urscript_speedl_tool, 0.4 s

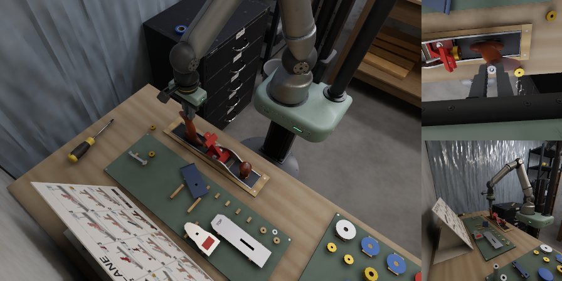R -52 681 581, 1 100 2, -78 0 63, 13. Base. Camera 1639, 2 82 57, 100 -3 0

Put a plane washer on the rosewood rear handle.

speedl(in_tool([0.003, 0.000, 0.030, 0.00, 0.00, 0.00]), a=5)
rq_move(233)
set_base([0.000, 0.000, 0.000])
